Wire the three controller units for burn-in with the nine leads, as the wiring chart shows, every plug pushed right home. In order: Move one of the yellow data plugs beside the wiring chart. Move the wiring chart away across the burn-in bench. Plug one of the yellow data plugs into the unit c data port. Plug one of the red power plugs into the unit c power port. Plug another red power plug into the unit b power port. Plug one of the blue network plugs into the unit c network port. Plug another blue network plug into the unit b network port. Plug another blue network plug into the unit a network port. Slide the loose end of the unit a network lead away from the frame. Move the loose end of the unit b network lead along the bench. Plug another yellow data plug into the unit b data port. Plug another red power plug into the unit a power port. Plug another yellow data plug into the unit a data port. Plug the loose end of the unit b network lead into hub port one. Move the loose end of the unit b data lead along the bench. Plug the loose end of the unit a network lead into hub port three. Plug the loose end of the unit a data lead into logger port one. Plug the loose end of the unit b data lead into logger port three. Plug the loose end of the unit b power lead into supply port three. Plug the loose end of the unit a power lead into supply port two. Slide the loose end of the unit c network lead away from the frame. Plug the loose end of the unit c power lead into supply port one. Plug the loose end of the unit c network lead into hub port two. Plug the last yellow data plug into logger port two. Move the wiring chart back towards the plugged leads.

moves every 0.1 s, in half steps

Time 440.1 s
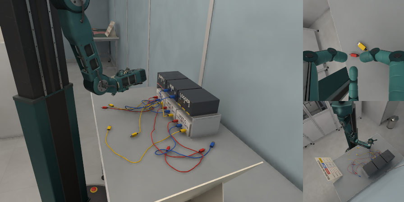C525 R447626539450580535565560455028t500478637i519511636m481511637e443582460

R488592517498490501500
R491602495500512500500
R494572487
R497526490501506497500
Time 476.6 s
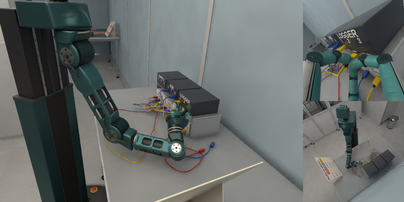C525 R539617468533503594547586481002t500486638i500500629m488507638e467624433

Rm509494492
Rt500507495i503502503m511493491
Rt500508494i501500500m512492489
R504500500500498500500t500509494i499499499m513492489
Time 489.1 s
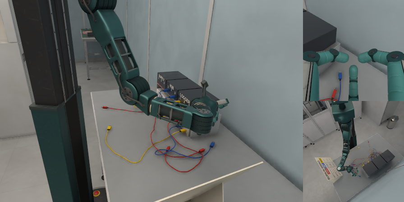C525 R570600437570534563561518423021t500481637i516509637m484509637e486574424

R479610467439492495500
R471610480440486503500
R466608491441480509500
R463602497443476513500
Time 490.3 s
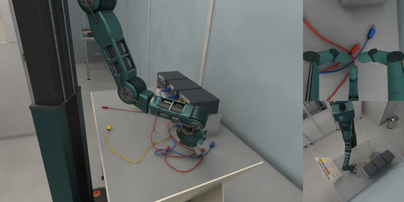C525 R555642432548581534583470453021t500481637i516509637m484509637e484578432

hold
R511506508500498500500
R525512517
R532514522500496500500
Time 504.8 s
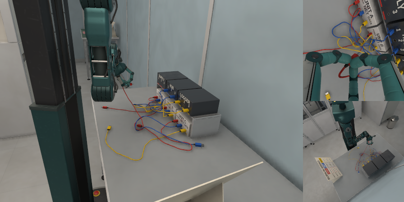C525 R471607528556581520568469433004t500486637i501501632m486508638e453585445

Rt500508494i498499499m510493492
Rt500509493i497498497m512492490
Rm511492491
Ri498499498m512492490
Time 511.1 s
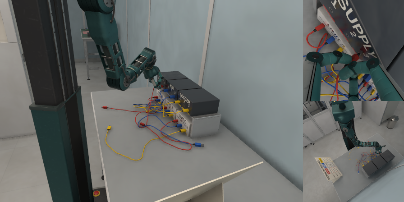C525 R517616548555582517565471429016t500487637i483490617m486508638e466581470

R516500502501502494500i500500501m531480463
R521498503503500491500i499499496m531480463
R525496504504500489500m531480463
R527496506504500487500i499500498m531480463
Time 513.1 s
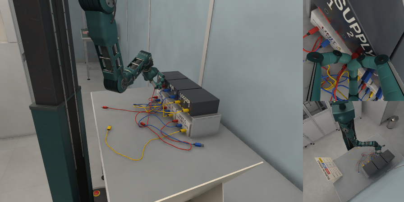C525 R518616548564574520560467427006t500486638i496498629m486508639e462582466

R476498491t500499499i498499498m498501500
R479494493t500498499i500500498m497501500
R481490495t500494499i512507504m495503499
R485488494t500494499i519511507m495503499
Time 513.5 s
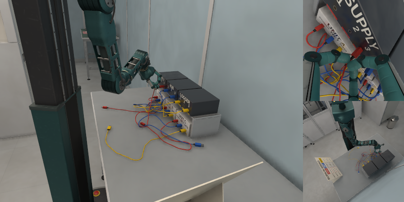C525 R513615546564574520561467428008t500482637i500500629m483510638e461583464

R491492495t500497499i518511507m498501498
R496498499i513507505m501500499
hold
Ri503502502
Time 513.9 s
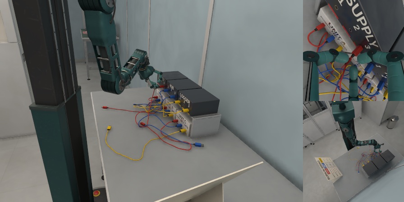C525 R512614546564574520561467428021t500481636i515509635m483510637e460583463

R493498497500498500500
R456488488500488500500
R414476478498474498500
R395476475498460498500
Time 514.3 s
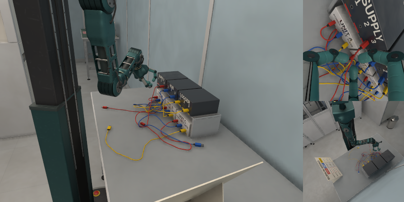C525 R501611543562574527569466436022t500481636i516509636m483510637e457584459

R400482479500450498500
R409488483500444498500
R419494488499442496500
R430498492499442496500
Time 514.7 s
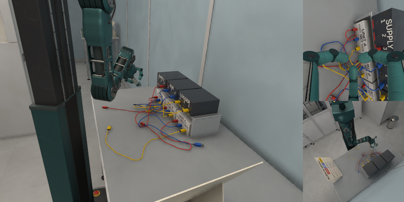C525 R482609540548573549587464468022t500481636i516509636m483510637e453585448

R439502495498444498500
R449506499500444498500
R458510502500444498500
R468514505500444498500
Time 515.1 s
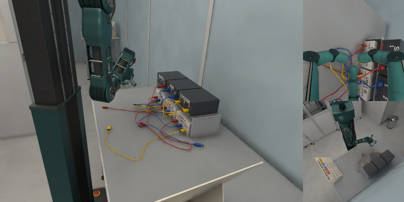C525 R471610540526572564592462505022t500481636i516509636m483510637e452585445

R479518509500444498500
R490522514502442498500
R498526516502442498500
R507530519502444498500
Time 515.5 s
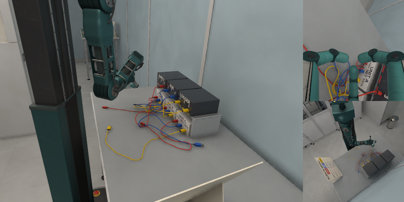C525 R468615543499571571582460541022t500481636i516509636m483510637e455585451

R513530520500448498500
R510520515500466498500
hold
hold
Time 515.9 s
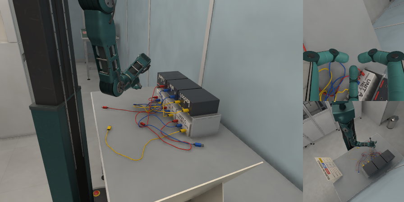C525 R470618546486571569572459556022t500481636i516509636m483510637e459584459

hold
hold
hold
R502490500e500490500
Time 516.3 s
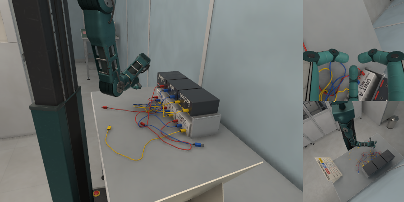C525 R469618546486571569572459556022t500481636i516509636m483510637e459584459

R502474500e500474500
R500462500e500462500
R498464500e500462500
R498476500e500474500
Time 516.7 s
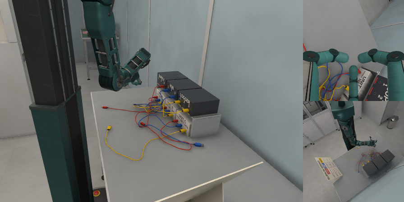C525 R469611546486571569572459556022t500481636i516509636m483510637e459577459

R500492500
hold
hold
hold
hold
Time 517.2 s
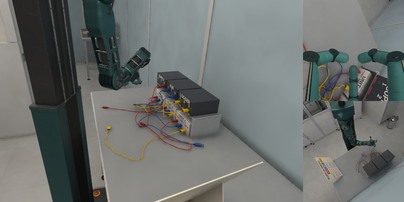C525 R470611546486571569572459556022t500481636i516509636m483510637e459576459

R466510513504478501500
R431522526507456503500
R415530529509444503500
R418534522507444503500
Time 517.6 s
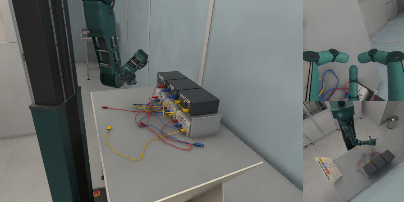C525 R458615550468568566557458571022t500481636i516509636m483510637e460575464

R423540510504444501500
R429546498502444498500
R441552485497444494500
R452558475495444493500
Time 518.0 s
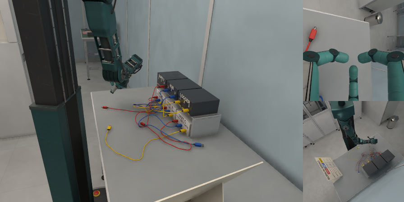C525 R442624549445568549524456587022t500481636i516509636m483510637e460573473

R466562465490446489500
R479562455488448486500
R494560444483450484500
R505554441481454483500
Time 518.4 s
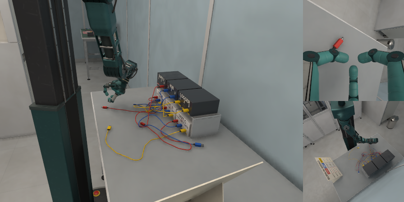C525 R437638539438575520486463592022t500481636i516509636m483510637e459570481

R508532460488470488500
R504510485495488495500
hold
R500500500
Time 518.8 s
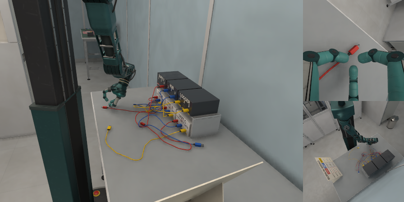C525 R438642534440579508472470591022t500481636i516509636m483510637e458568484

R498504500
R488518502
R478530503500500498500
R474532504
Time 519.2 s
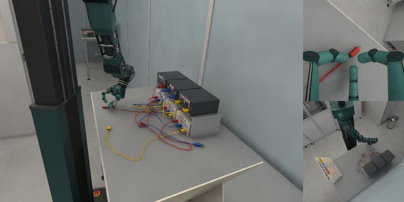C525 R436645534440580508471470591022t500481636i516509636m483510637e458568486

R476526504
R480520503
R484514502
hold
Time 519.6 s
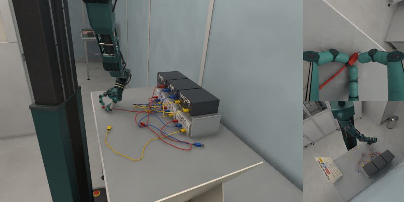C525 R432650535441580508471470591021t500481636i516509636m483510636e456566489

hold
hold
Rt500503500i498499500m502499500
Rt500505500i496498500m504498500
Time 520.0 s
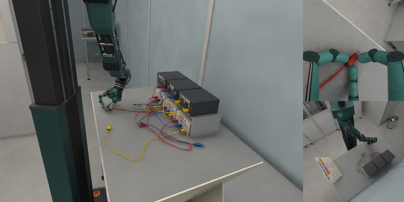C525 R432650535441580508471470591021t500481636i516509636m484509636e456566489

hold
Rt500504500i496498500m504498500
Rt500501500i496498500m502499500
Rt500499500i496498500m499500500
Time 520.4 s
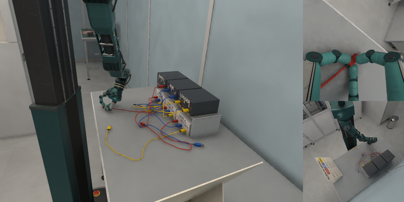C525 R432650535441580508471470591013t500485637i512507636m486508637e456566489

R497502496i496498500
Ri496498500
Ri496498500
Ri499500500
Rt500504498i496498497m504498498
hold
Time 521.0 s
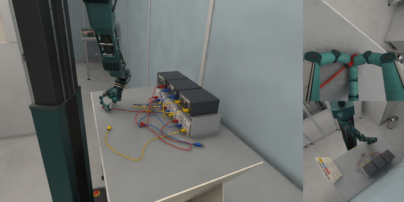C525 R431650535441580508471470591010t500485636i508504636m486508636e456566489

hold
Rt500503498m505497497
Rt500504498i498499499
Rt500504497i498499499m506496496
Rt500505497i497498499
R502498498m508495495
R505476503500504500500t500506496i496498498m508495494
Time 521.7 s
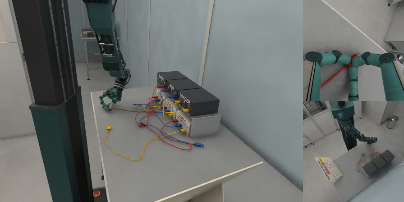C525 R431650535441580508471470591007t500486636i505503634m486508636e456566489

R507452509502510500500m509494493
R513442518502528500500t500507495m510494493
R516444528500546500500m510493492
R521450533500556500500t500508494i497499499m511493491
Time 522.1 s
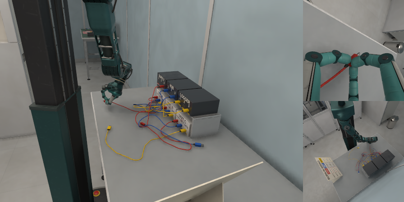C525 R434639539444581519489469594006t500486636i503502633m486508636e457570481

R521454535500558502500t500509493m512492490
R525462533500560502500i497498499m512492490
R529466530500558502500t500508494i499500501m510492491
R530466528500558500500m510492491
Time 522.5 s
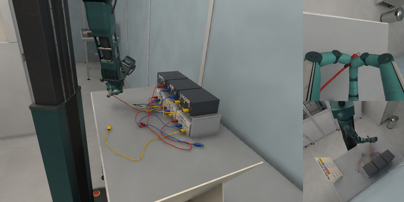C525 R439631547457580541529469591005t500486636i503502632m486508636e458572474

R528466528500558500500i500500502m510492491
R530468528500558500500m510492491
R534470527500558500500m510492491
R539474520502558500500m510492491
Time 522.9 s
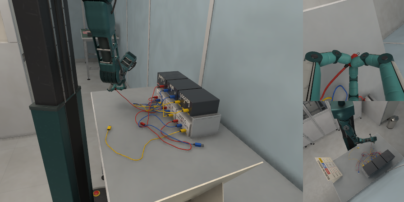C525 R446624553477581554563470572005t500486636i503502633m486508636e457574469

R547476515502560500500i500501502m510491490
R550478513500560502500t500508493m510491490
R552476512500558502500i501501502m510491490
R552478512500558500500t500509493m510491491
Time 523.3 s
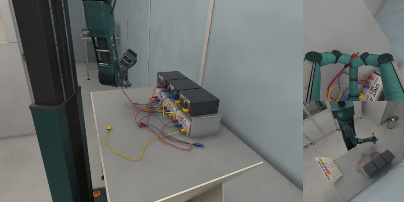C525 R457619556501581559587470539006t500486636i503502634m486508636e457575465

R552478512500558498500m510491491
R556480510500558498500i501501502m510491491
R559484505502558500500m510491491
R563488499502558500500m510490491
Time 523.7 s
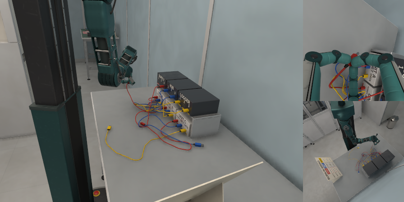C525 R470615558526581553595470500006t500486636i503502634m486508636e457575464

R566492494500558500500t500510492i500500501m511490490
R568492494500558500500t500509492m510490490
R570494494500560500500m510490490
R578500494500558498500i501501501m510490490
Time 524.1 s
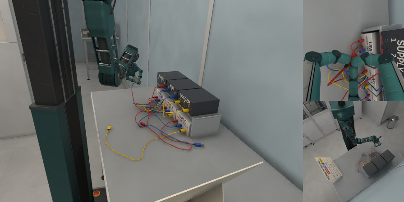C525 R485614557545581538587470461006t500485636i503502634m486508636e458575465

R588506495500554498500t500510492i500500501m511489489
R591512499500544500500m511489489
R585516503500532500500t500511491i499500500m512489488
R570514508500518500500t500512490i497499499m513488487
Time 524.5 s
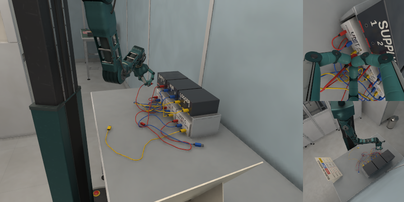C525 R503616556555581521570470435006t500485636i504502635m486508636e461573471

R550508509m514487486
R525502506m514487486
R507500503t500509492i501501501m510490490
Rt500509493m509490491
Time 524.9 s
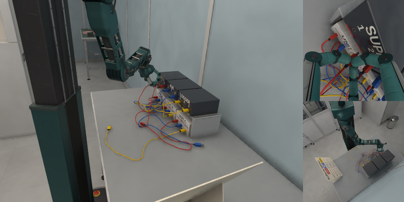C525 R510617557555581520568470433006t500485636i504502635m486508636e464572474

Rt500510492m510489489
Rm510489489
Rm510489490
Rm510489490
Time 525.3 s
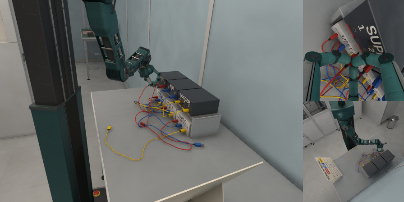C525 R510617557556581520568470433007t500485636i504503635m486508636e464572474

R502500500500500498500i500500501m510489490
R507498503503504493500m510489490
R511498504505508491500m510489490
R513498504505508491500m510489490
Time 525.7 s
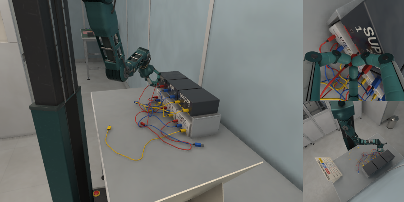C525 R511617558559578520565468431007t500485636i504503635m486508636e464572474

R511498504503504493500m510489490
R509498505501502496500m510489490
R509498503m510489490
R509500503m510489490
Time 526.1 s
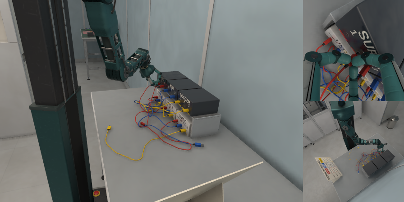C525 R513616559562576519562467429007t500485636i504503635m486508636e464572474

R508500501m510489490
Ri499500500m511488489
Rt499512491i497499499m512488488
Rt499513490i496498498m514487486
Rm514487486
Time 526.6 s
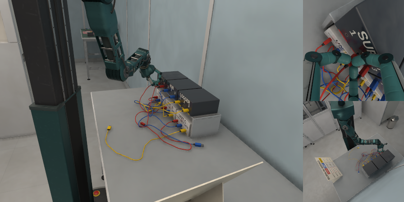C525 R513616559562576519562467429007t500486636i504502635m486508636e464572474

Rt499516487i492496494m517485482
R506502501t499522480i483491484m525482471
Rt499524477i481489481m527481467
Rt499524476i485492488m527480466
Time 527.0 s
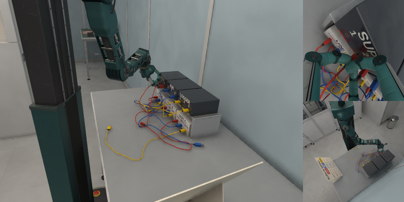C525 R513617559562576519562467429011t500486636i490494622m486508635e464572474

Rt500523478i490494488m528481467
R508498501t500523479i497498497m527482470
R510498501502500498500i499499499m527482470
R516498502i501501504m527481469
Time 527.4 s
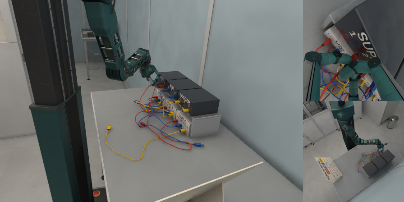C525 R514616559562576520562467429015t500486636i485491617m486508636e464572474

R521498503m528481467
R525496506501500496500i500500501m528481467
R527496506503500493500i499500499m528481468
R531496507503502493500m528481469
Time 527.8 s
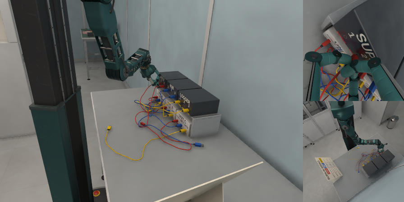C525 R515616560564574521562467429015t500486636i485491619m486508636e464572475

R533496507t500522480m528484471
R527498506501500496500
R523496507501500496500
hold
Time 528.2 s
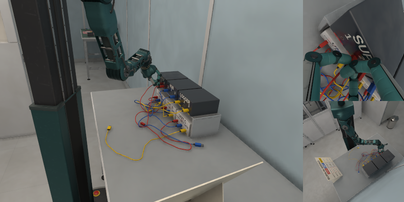C525 R516616560564574520562466429015t500486636i485491618m486508636e465571475

hold
R517498506t500521481i502501501m527484472
R513498504t500518485i505503505m524486478
R510498502t500515488i508504508m520488483
R508500501t500511491i510506509m516491488
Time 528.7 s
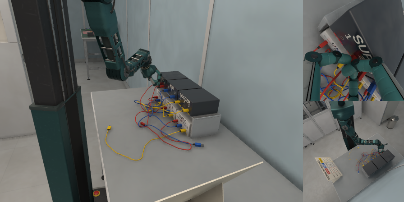C525 R516616560565574520561466429012t500486636i489493622m486508636e464572475

R504500499t500508494i510506508m511493492
R500502498t500504497i512507509m507496496
R493502497t500503497m505497497
R489500496t500502498i507504506m503498498
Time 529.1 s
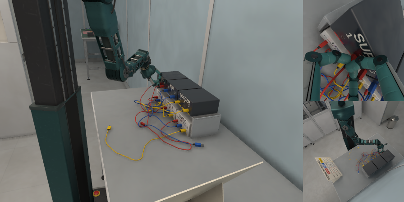C525 R515616559566572521561465428007t500485637i496497627m486508636e464572473

R485500496t500501499i499500499m501499499
R483500494t500499500i495497496m499500500
R479498493i495497495m499501500
R479492493t500498500i500500498m497502500
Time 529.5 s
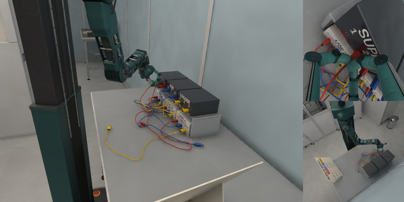C525 R512616558565573521561466428008t500485636i495497626m486508636e462573472

R481490495t500494500i515509506m493504500
R485488494t500496500i520511509m495503500
R491492495i518510508m498501500
R496496499i511506505m501499500
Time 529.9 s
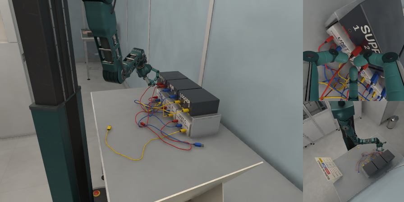C525 R509614557565573521561466428019t500480636i510506633m481511636e461573470

Ri506503503m502499500
hold
R497496496500502500500t500498500i504502501m499501500
R478470477501508504500t500497500i504502501m498501500
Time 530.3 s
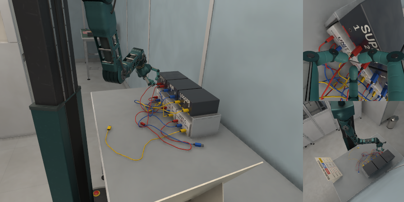C525 R508614557565573520561466428023t500480636i516509636m482510636e461573470

R460444449499516510500
R467450414501532518500
R487472387502546524500
R501486372502554528500
